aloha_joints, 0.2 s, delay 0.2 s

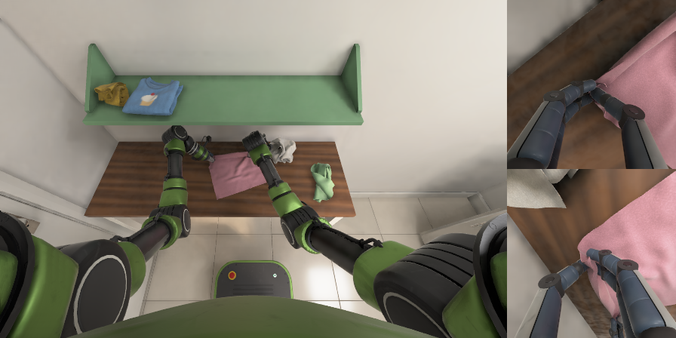R joints -24 24 75 -24 -57 -137, 668 8 838, 14 10 -98, -98 18 -12, 0, tips 0 -7 146, 12 1 147, -12 3 148. L joints 10 23 74 39 -107 37, 653 221 834, 42 -17 -89, -63 -76 -16, 0, tips 0 7 146, 12 -2 147, -12 -4 147. Torso joints 623. Base. Camera 104 1 1614, 52 0 -85, 0 -100 0
[0.174, 0.409, 1.299, 0.672, -1.866, 0.652, 0.00, 0.000, 0.007, 0.146, 0.012, -0.002, 0.147, -0.012, -0.004, 0.147, -0.423, 0.416, 1.304, -0.416, -0.988, -2.398, 0.00, 0.000, -0.007, 0.146, 0.012, 0.001, 0.147, -0.012, 0.003, 0.148, 0.623, 0.000, 0.000, 0.000]

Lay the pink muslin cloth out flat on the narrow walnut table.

[0.175, 0.417, 1.286, 0.669, -1.862, 0.648, 0.00, 0.000, -0.012, 0.135, 0.012, 0.011, 0.139, -0.012, 0.010, 0.139, -0.421, 0.423, 1.292, -0.415, -0.984, -2.399, 0.00, 0.000, 0.012, 0.134, 0.012, -0.012, 0.139, -0.012, -0.012, 0.139, 0.623, 0.000, 0.000, 0.000]
